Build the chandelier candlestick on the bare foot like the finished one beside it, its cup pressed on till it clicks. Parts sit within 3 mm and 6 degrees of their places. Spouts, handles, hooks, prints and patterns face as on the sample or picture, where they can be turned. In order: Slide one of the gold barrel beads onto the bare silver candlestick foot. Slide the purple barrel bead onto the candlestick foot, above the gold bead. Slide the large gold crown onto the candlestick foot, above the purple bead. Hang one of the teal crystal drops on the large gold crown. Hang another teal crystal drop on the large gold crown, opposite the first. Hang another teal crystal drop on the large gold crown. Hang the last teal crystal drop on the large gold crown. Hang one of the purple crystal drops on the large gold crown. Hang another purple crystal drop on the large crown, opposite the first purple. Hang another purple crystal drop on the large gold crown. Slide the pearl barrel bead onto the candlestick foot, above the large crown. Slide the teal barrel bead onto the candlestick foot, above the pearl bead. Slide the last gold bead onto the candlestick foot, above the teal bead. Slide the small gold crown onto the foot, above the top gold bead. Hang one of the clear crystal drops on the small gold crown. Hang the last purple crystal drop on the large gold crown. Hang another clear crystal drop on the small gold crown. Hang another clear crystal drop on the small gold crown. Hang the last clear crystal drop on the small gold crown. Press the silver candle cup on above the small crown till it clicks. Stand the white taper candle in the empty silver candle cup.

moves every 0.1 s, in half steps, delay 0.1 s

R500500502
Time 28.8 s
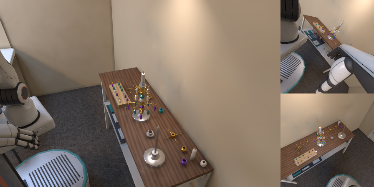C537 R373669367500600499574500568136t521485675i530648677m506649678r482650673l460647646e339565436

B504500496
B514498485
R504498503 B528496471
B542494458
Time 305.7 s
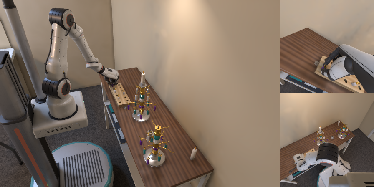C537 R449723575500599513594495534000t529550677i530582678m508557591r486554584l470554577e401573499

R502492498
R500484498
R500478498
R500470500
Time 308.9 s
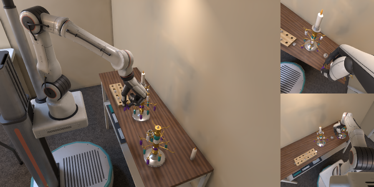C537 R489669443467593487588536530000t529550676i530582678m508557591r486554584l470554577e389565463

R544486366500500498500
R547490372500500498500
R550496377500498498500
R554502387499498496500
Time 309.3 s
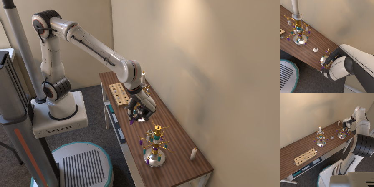C537 R499665414468594488589534531000t529550676i530582678m508557591r486554584l470554577e404567455

R560508394
R563518409497498496500
R568528423497496496500
R574540442497494496500
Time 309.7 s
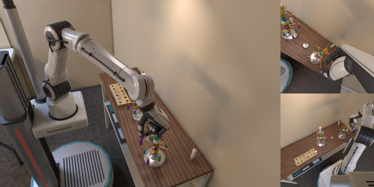C537 R512667391470595488589532533000t529550676i530582678m508557591r486554584l470554577e421574441

R579550457497494496500
R582562481495492497500
R584570499493492497500
R581578516493492497500
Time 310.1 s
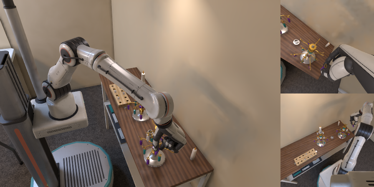C537 R529677381472595486588531537000t529550676i530582678m508557591r486554584l470554577e437587430

R575580527493490495500
R567578537493490495500
R556572542493490493500
R539564543494492493500
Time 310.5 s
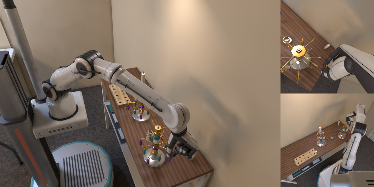C537 R546694385474595481585532541000t529550676i530582678m508557591r486554584l470554577e449599429

R525550540494494493500
R514530528497496495500
R506514517
R500504508500498498500
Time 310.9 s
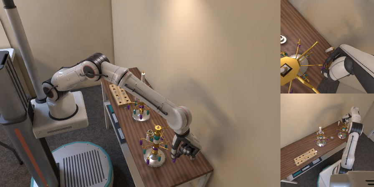C537 R553705393477595477584531544000t529550676i530582678m508557591r486554584l470554577e454603431

hold
R498498502
hold
hold
hold
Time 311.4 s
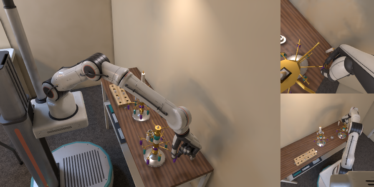C537 R554706394478595476584530545000t529550676i530582678m508557591r486554584l470554577e454603432

hold
hold
R495496503
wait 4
R495498503
R489498504
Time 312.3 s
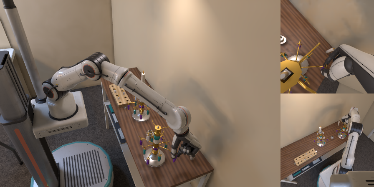C537 R553706394478595476584530545000t529550676i530582678m508557591r486554584l470554577e454602432

R485500507
R481504508
R480506510
R480506510
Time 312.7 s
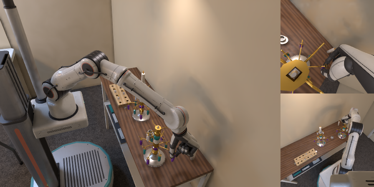C537 R551707395478595476584530545000t529550676i530582678m508557591r486554584l470554577e452600433

R482508510
R487508507
R493506504
R495502503
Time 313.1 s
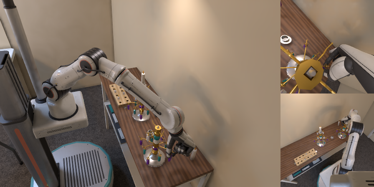C537 R548709397479595476584530545000t529550676i530582678m508557591r486554584l470554577e450598433

R496500503
hold
hold
Rt505488500i499509500
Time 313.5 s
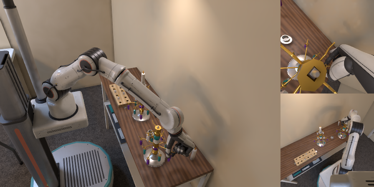C537 R547710397478595476584530545000t529550677i530582678m508557591r486554584l470554577e450597434

Rt508481499i498509500
Rt509480498i497509500
Rt500496500i500509499
Rt495506501i502511500
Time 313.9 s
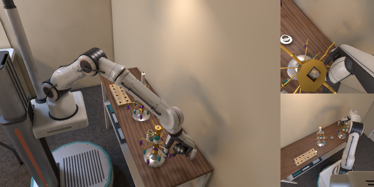C537 R547710397478595476584530545018t537534676i528590678m508557591r486554584l470554577e450598434

Rt493510502i502509501
Ri501504501
Rt498503500
hold
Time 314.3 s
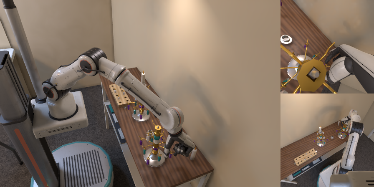C537 R547710397478595476584530545017t531541677i529601678m508557591r486554584l470554577e450598434

hold
Rt499500500
hold
hold
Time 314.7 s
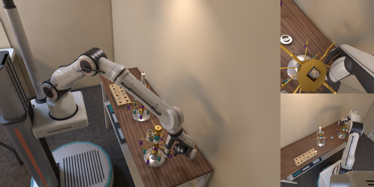C537 R547710397478595476584530545016t530542677i530600678m508557591r486554584l470554577e450598434

hold
hold
hold
hold
